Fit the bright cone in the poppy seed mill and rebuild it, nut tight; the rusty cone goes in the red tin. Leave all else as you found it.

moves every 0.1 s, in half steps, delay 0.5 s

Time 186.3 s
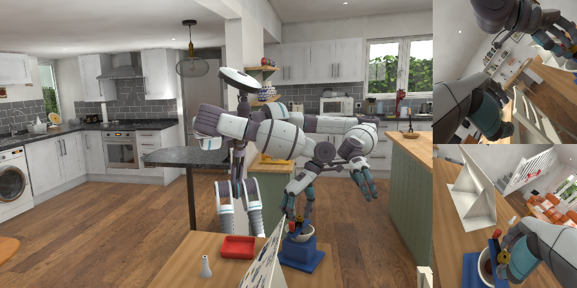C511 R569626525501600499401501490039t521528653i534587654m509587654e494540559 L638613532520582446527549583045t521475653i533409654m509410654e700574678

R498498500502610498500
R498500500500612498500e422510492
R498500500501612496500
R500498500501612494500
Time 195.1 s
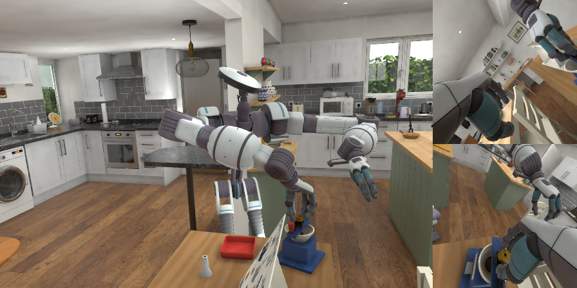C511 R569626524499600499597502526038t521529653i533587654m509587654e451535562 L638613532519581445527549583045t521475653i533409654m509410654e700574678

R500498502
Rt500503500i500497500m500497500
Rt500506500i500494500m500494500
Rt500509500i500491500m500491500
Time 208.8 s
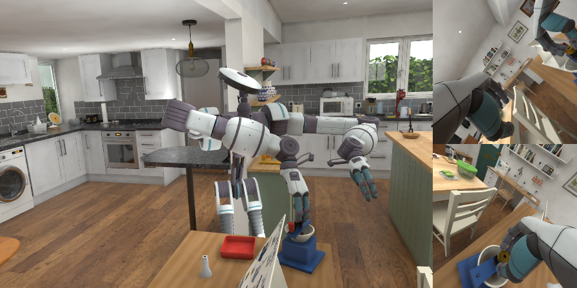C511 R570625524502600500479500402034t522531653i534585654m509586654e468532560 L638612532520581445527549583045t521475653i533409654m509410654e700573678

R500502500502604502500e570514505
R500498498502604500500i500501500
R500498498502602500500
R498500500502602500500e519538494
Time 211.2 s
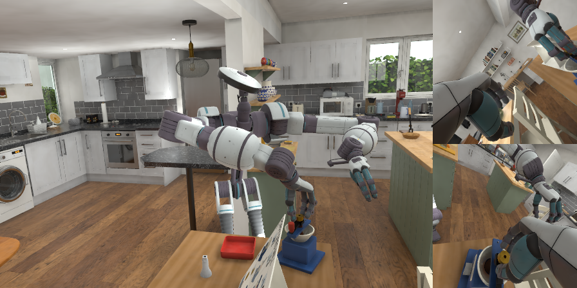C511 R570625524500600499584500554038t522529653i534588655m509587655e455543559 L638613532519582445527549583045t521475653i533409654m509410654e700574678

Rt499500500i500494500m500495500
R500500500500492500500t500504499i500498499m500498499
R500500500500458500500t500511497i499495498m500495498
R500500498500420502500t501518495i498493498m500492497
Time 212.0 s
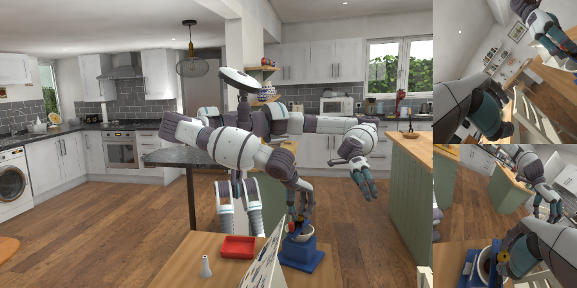C511 R569625524501600499580500560024t522535654i534579655m509580655e458545558 L638613532520581445527549583045t521475653i533409654m509410654e700574678

R500500500497396506500
R500500500497396506500
R500500500498394504500e561476510
R502500500498394504500e550444517
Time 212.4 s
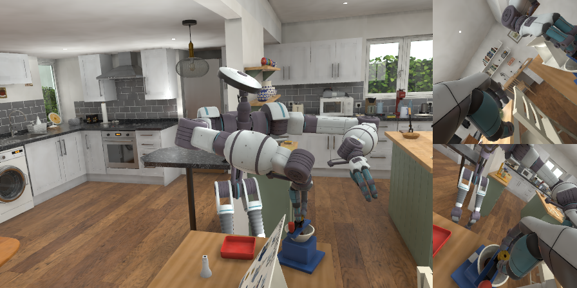C511 R569625524502600499519500598021t522537653i534578655m509580655e479551556 L638613532520582446527549583045t521475653i533409654m509410654e700574678

R500500500498394504500e534436516
R500500502498396504500
R500500500498396504500
R498500500498396502500e475452507
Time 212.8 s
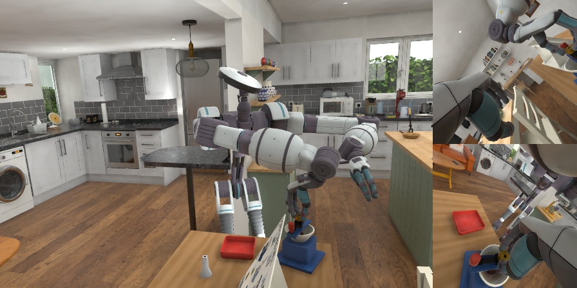C511 R570625524502600500436501577021t522537653i534578655m508579655e495548557 L638613532519582445527549583045t521475653i533409655m509410654e700574678

R498500500498396500500
R498500500498396500500e441464503
R498500500498396500500
R498500500498396500500
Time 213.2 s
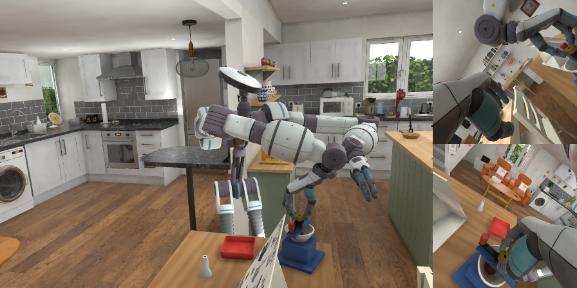C511 R570625524501600500402501519021t522537653i534578655m508579655e498537560 L638613533519581445527549583045t521475653i533409655m509410654e700574678

R498500500498396500500
R496500498500396498500
R496500498500396498500
R496500498500396498500
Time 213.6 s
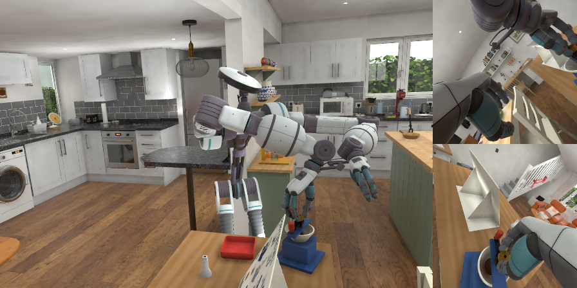C511 R570625525500600500418500443021t522537653i534577655m508579655e486529561 L638613533519581445527549583045t521475653i533409655m509410654e700574678

R498500498501400496500e395508515
R498500500501406496500
R496498498501424496500
R498496498502448496500
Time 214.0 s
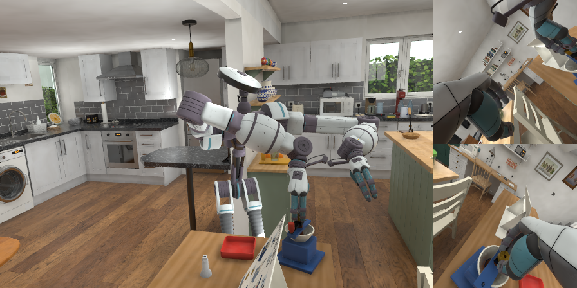C511 R570625525499600500482499402021t522537653i534577655m508579655e466526562 L638613533519581445527549583045t521475653i533409654m509410654e700574678

R498494498502462496500
R498492498502466496500e479498507
R498494498502476498500
hold
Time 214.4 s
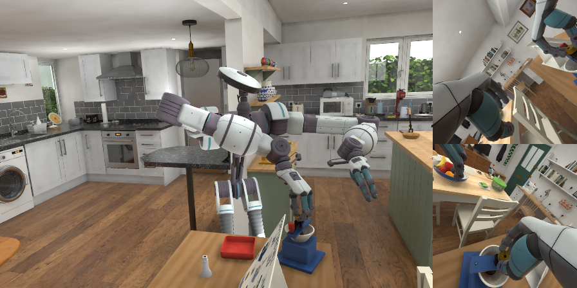C511 R569625525498600498552499415021t522537653i534577655m508579655e448527565 L638613532519581445527549583045t521475653i533409655m509410654e700574678

R502498498
hold
hold
hold
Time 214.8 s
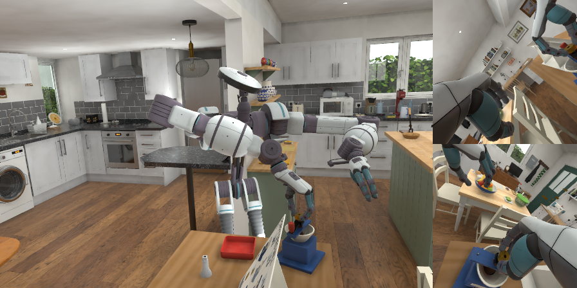C511 R569624524500600499575499434021t522537653i534577655m508579655e444527566 L638613532519582445527549583045t521475653i533409655m509410654e700574678

hold
R500500498
hold
hold
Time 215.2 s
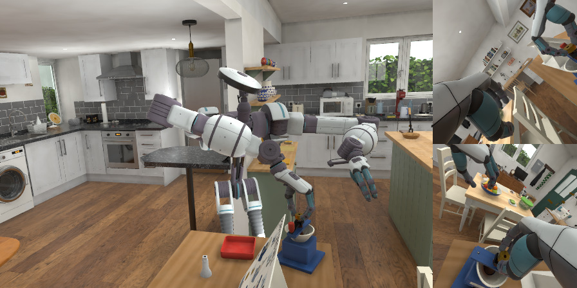C511 R569624524500600499576500435021t522537653i534577655m508579655e444527566 L638613532519582445527549583045t521475653i533409655m509410654e700574678

R500492500
R500484500
R500470500
R496460501498500498500
R481462506499504494500
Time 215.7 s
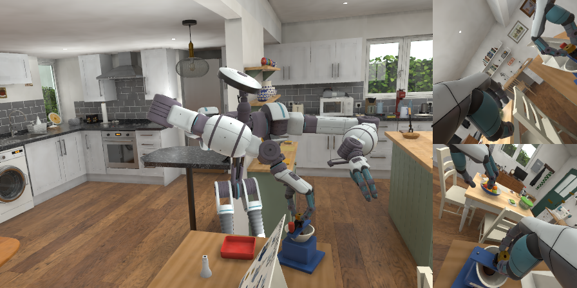C511 R569624524500600499576500435021t522537653i534577655m508579655e444527566 L638613532519582445527549583045t521475653i533409655m509410654e700574678

R463472509500510488500e447494521
R440486514499516480500
R423496520495520473500
R412512525496522471500
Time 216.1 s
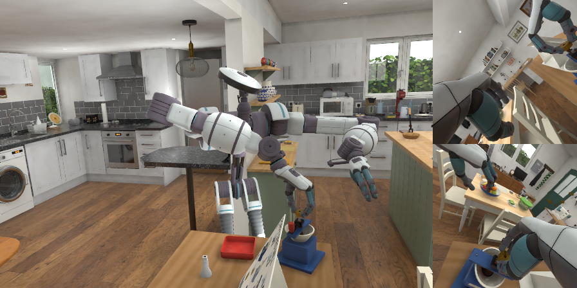C511 R569618524501600499576499435020t522537653i534577655m508578654e443525567 L638613532519582445527549583045t521475653i533409654m509410654e700574678

R408510525497524473500
R404520526499526478500
R404528528500528484500e401566564
R406540526503530492500e422552559
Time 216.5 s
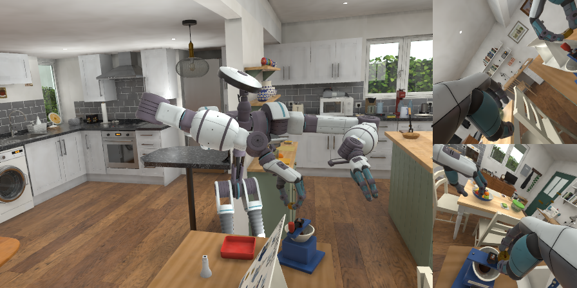C511 R558614527514599496567487427020t522537653i534577655m508578654e425529573 L638613532519582445527549583045t521475653i533409654m509410654e700574678

R410546525506530501500e439540551
R412552523509530507500e454530543
R415558521511530511500e465520534
R415560521512530516500
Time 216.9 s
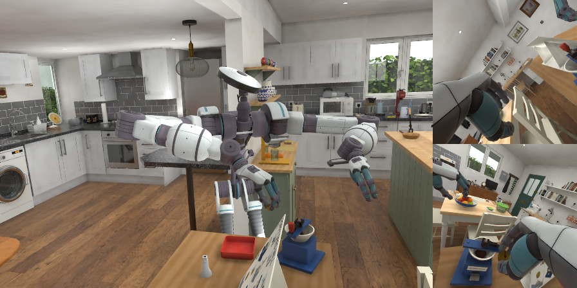C511 R538618532529595490548476416020t522537653i534577655m508578654e399545586 L638613532519582445527549583045t521475653i533409655m509410654e700574678

R415560521512530516500
R417558522512530516500
R415560521512530516500e481512522
R414560523512530516500
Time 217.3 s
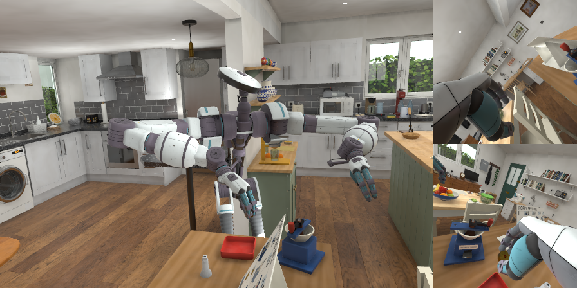C511 R518629537525596488529481406020t522537653i534577655m508578654e388553596 L638613532519581445527549583045t521475653i533409654m509410654e700574678

R417560522510528515500
R419562520510528515500
R425564517510526515500
R450564512509518511500
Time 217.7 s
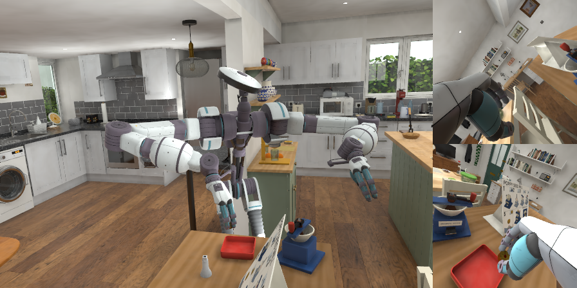C511 R499641542513599493508491401020t522537653i534577655m508578654e382557603 L638613532519581445527549583045t521475653i533409654m509410654e700574678

R477562507e505526493
R494548501e507526491
R498534500i498492497m501491496
R500516500
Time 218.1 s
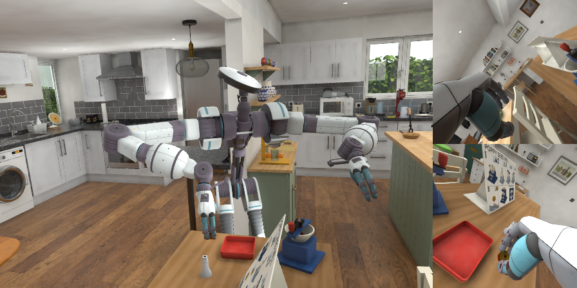C511 R480656547502600499486499401020t522537653i534577655m508578654e378562608 L638613532519581445527549583045t521475653i533409655m509410654e700574678

hold
hold
hold
Rt501513496i498494498m500493497
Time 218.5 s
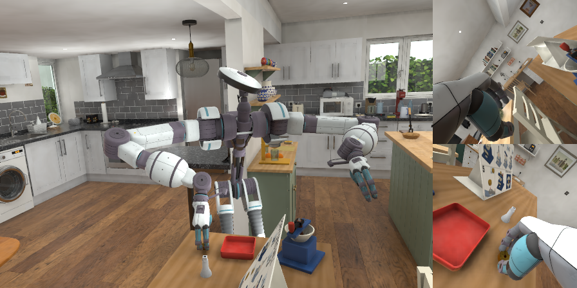C511 R478665547500600500484500401020t522537653i534577654m508578654e379566606 L638613532519582445527549583045t521475653i533409654m509410654e700574678

R500502500500502500500t500505499i499498499m500498499
Rt500499500i500501500m500501500
hold
Ri500501500m500501500
Rt500499500i500501500m500501500
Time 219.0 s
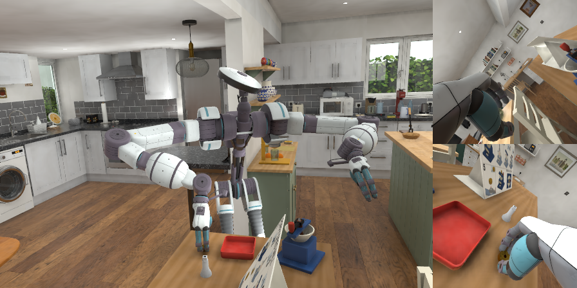C511 R478666547500600500484500401020t522537653i534577654m509578654e379567606 L638613532519582445527549583045t521475653i533409655m509410654e700574678

Rt500497500i500503500m500503500
R500500500t500493500i500507500m500507500
R500494500t500492500i499508500m500508500
R500484500t500493500i499505500m500505500
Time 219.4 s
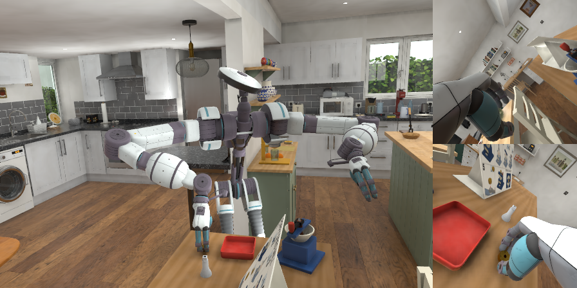C511 R478666547500600500483500401024t521535653i534579654m509580654e380567606 L638613532519582445527549583045t521475653i533409655m509410654e700574678

R500470500t500499500m500501500
R502460498500498500500
R513452494498494498500t500502500
R526450489497488496500
R547446478493480493500
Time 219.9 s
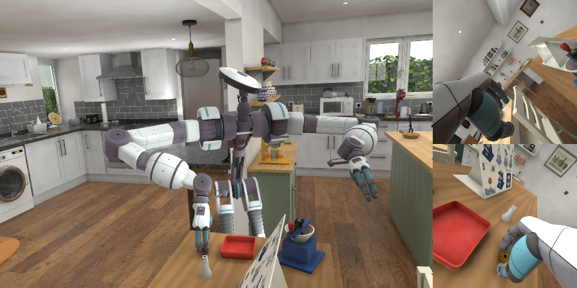C511 R478665547500600500483500401039t521528653i534587654m509588654e379566606 L638613532519582445527549583045t521475653i533409655m509410654e700574678

R564444470491472491500e510480485
R573440467489470489500e510476483
R573440465488470486500e510480485
R573440465488468486500e510484485
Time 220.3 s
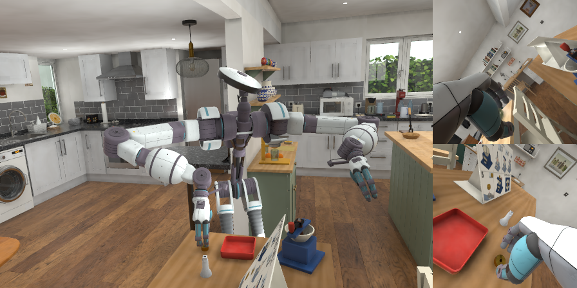C511 R480656546501600499486499401039t521528653i533587654m509588654e378564608 L638613532519581445527549583045t521475653i533409655m509410654e700574678

R571442467488468486500e516484482
R573440465488468486500
R573440465488468486500
R573442465488468486500
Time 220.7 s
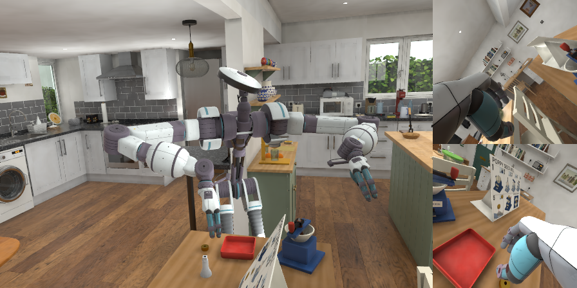C511 R494643540509599493506492401039t521528653i533587654m509588654e381559604 L638613532519582445527549583045t521475653i533409655m509410654e700574678

R576444461490468487500
R580450460493468491500e546466455
R584460458496466498500
R586470457501466506500
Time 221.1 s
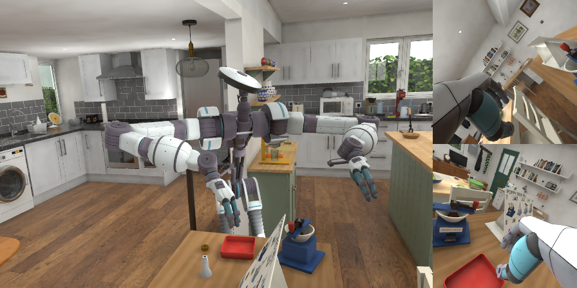C511 R512628531521597487531481407039t521528653i533587654m509588654e385556600 L638613532520582445527549583045t521475653i533409654m509410654e700574678

R586482455506470513500
R582492458508472517500
R578498462510474519500
R569500464510478519500e610456447
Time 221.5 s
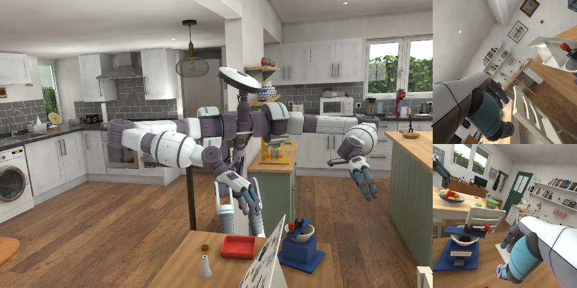C511 R528619524529595488549474417039t521528653i533587654m509588654e394548590 L638613532520582445527549583045t521475653i533409655m509410654e700574678

R562502470508480519500e594478456
R547502478506484515500e571496467
R534500484503488508500
R515502492501494504500
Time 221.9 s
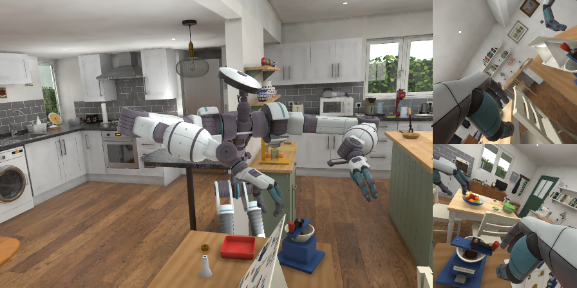C511 R546616516520598498569485430039t521528653i533587654m509588654e417534576 L638613532520582446527549583045t521475653i533409655m509410654e700574678

hold
hold
R500500502
hold
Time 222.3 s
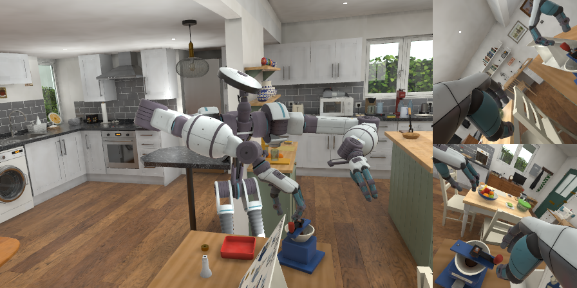C511 R558616510507600507580498440039t521528653i533587654m509588654e433532568 L638613532520582445527549583045t521475653i533409654m509410654e700574678

hold
hold
R500500498
hold
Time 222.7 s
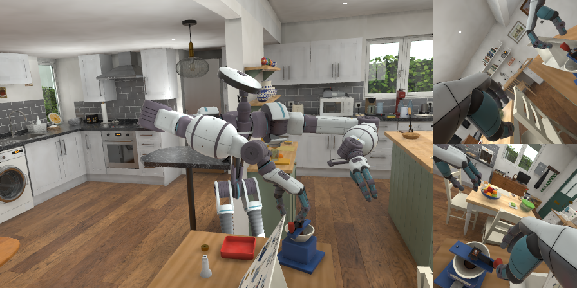C511 R559616510506600507581499441039t521528653i533587654m509588654e434532568 L638613532520581445527549583045t521475653i533409655m509410654e700574678

hold
hold
R500514502t500503500i500498500m500497500
R498528502500498498500t500504500i500496500m500496500
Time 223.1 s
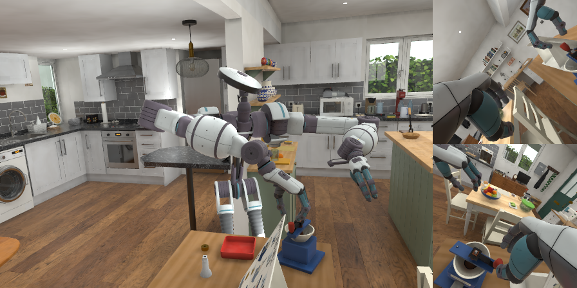C511 R559616509506600507581499441039t521528653i533587654m509588654e434532568 L638613532519582445527549583045t521475653i533409655m509410654e700574678

R496538501501498496500t500501500i500499500m500500501
R496540499t500505499i500499500m500499500
R498536500t500501500m500499500
R500528500t500502500e507510495
Rt501508498i500496499m500495498e502504498
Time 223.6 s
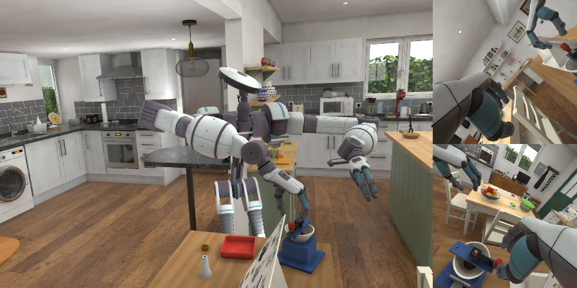C511 R559618510506600507581499441036t521530653i533586654m509586654e434534567 L638613532519581445527549583045t521475653i533409654m509410654e700574678

R500502502t500499500i500500501m500499500
Rt500501500i500501500
Rt500506499i500498500m500498500
Rt500498501i500499500m500501501
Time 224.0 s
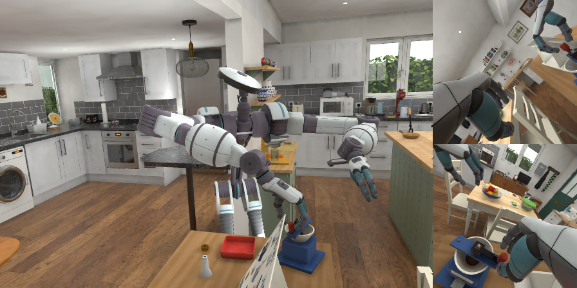C511 R558626510508599507581498442031t522533653i533585654m509584654e434538566 L638613532520582445527549583045t521475653i533409654m509410654e700574678

hold
Rt499498501i500499500m500498500
Rt500504500i500495500m500495500
Rt500505500m500495500
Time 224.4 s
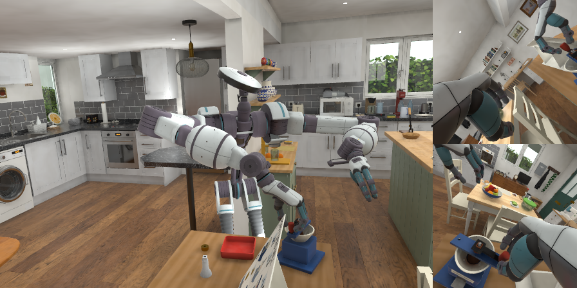C511 R558627510508599507581498442028t522535653i533584654m509583654e434538567 L638613532519582445527549583045t521475653i533409655m509410654e700574678

Rt500504500i500496500m500495500
Rt500504500i500495500m500495500
Rt500504500i500495500m500495500
Rt500499500i500495500m500499500
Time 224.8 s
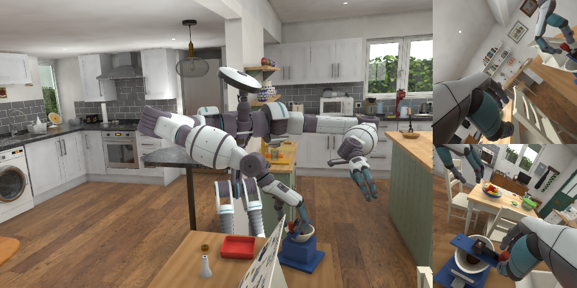C511 R558627510508599507581498442026t521535653i533582654m509581654e434538567 L638613532519582445527549583045t521475653i533409655m509410654e700574678

Rt500504499i500499499m500498499
R500502500t501510497i499497499m500496498
Rt501515496i499496498m500494497
Rt501513496i499495498
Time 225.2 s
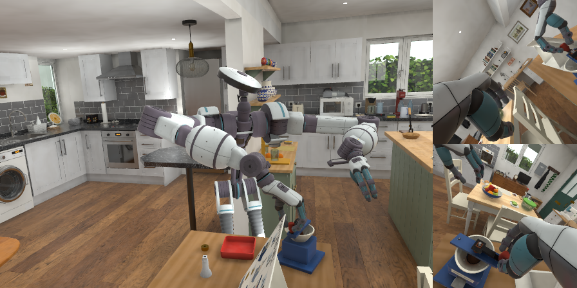C511 R558627510508599507581498442015t522540653i534576655m509575655e434538567 L638613532519582445527549583045t521475653i533409654m509410654e700574678

Rt501513496i499494498m499493497
hold
R502494500498500504500t501513496i499493498 L494500499500498502500
R506486503490500513500e524458501 L484500498501494506500
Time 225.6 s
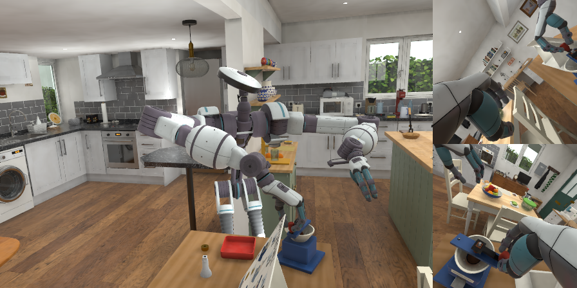C511 R558627510508599507581498442013t522541653i534575655m509574654e434538567 L638613532519582445527549583045t521475653i533409655m509410654e700574678

R506480503488500515500t501514496e528450502 L468502496502488512500
R506478503 L454502494504480517500
R502476500 L442502493503476521500
R498472500 L433504489503474521500
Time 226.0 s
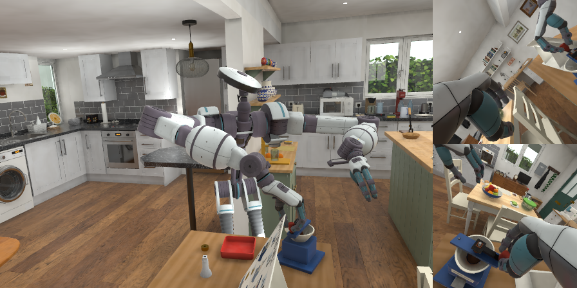C511 R558627510508599507581498442012t522542653i534575654m508574654e434537566 L638613532519582445527549583045t521475653i533409655m509410654e700574678

R498460498 L431504489505472521500
R500456500 L433504491505470523500
R492462503500502498500e486480512 L432506493507470521500
R475468505497504492500 L431508491510470519500
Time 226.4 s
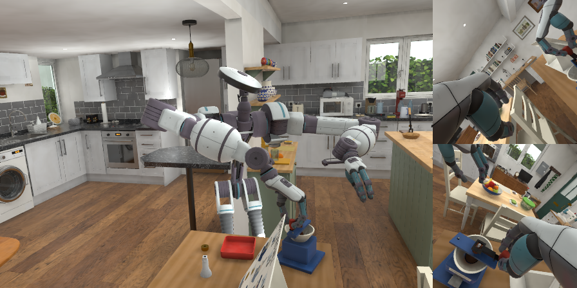C511 R559623510500600501581500442011t522542653i534575654m508573654e437530567 L630613532516584449512550586045t521475653i533409654m509410654e698577669

R449478506494510483500 L431506489510470517500e448520401
R424494510493514477500 L429506489512468514500e442516398
R407504514492518471500 L427506491515468512500e435516397
R403508518490520468500 L429508489517470512500e428516400
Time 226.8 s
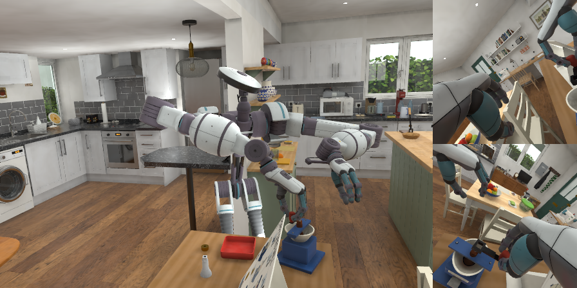C511 R559615510501600501581500442011t522542653i534575654m508573654e435527569 L615615530511588455485546587045t521475653i533409654m509410654e691584652

R401518520491520475500 L435510490519470510500e423514406
R399524519494522481500 L437510488521470509500e419514409
R401534518500524488500 L439510488523470509500e414512414
R403544516504524497500 L437514488523470507500e415506421
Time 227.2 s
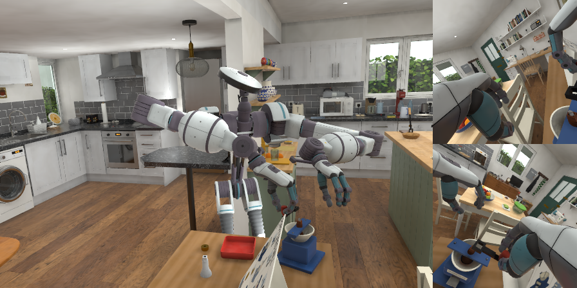C511 R544612512517598494573484434011t522542653i534575654m508573654e416530578 L599617528508594466457534583045t521475653i533409655m509410654e679589631

R406548512507524505500 L441512488521470507500e423484428
R410552513511522509500 L445512489521472507500e433464437
R412554513511522511500 L455510490517478506500e450454451
R414556513512522514500 L465506493512484504500e460454463
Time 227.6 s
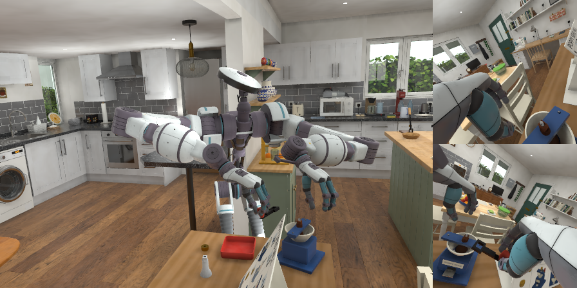C511 R526615515529595486559471425011t522542653i534575654m508573654e392545594 L586619526505598479439520576045t521475653i533409655m509410654e663592612

R414556513512524514500 L480502497508490501500e478468479
R412554511512524514500 Le491484491
R412554511512522514500e475532535 L500500500
R412556511512522514500e478536533 L500502500
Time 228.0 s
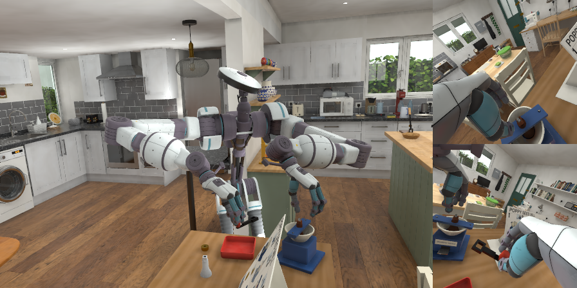C511 R505626518524596487546477414011t522542653i534575654m508573654e382552604 L573622524502600495423505563045t521475653i533409655m509410654e649586599

R412556511510522513500
R416558509510522513500
R434560508509518511500i498492498
R463562505505510507500
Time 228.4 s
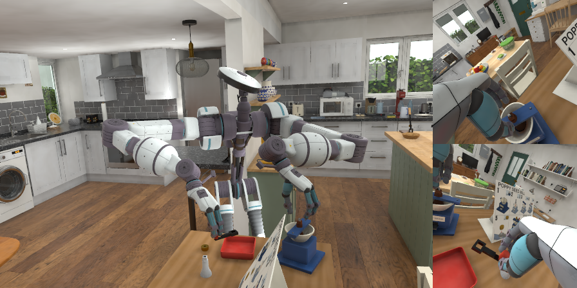C511 R485639520513599493532489406011t522542653i534575654m508573654e376557612 L570622524501600500419501559045t521475653i533409655m509410654e646582596

R486554502
R498540500
R502522500
R502508500
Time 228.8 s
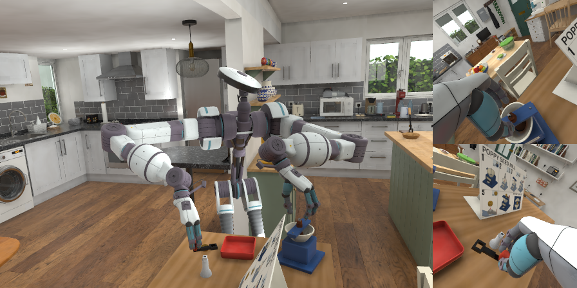C511 R466652523503600500516499401011t522542653i534575654m508573654e372562618 L570622524501600500419501559045t521475653i533409655m509410654e646582596

hold
R500504500
hold
hold
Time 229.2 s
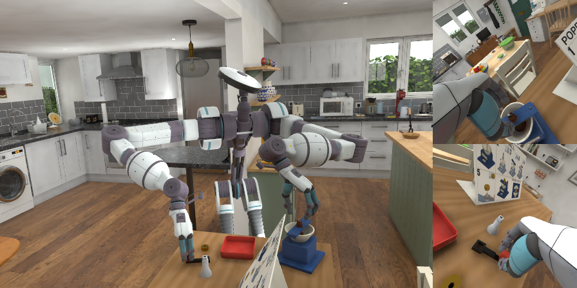C511 R463662523501600501514501401011t522542653i533575655m508573654e373564616 L570622524501600500419501559045t521475653i533409655m509410654e646582596

L500516498e504490501
L502532498502500502500e508478501
Re503494494 L504544499e510468501
L502550500e506464499
L502544500e502474498
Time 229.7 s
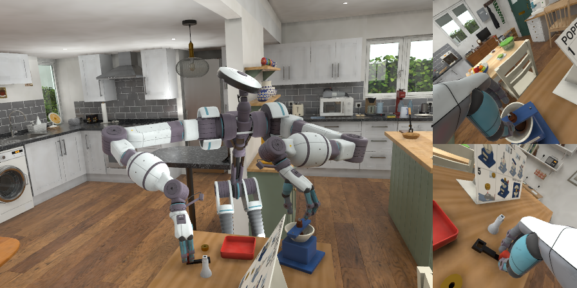C511 R463662523501600501514500401011t522542653i533575655m508573654e373564616 L570622524501600500419501559045t521475653i533409655m509410654e646582596

L500532500e500486500
L500516500e500494500
hold
hold
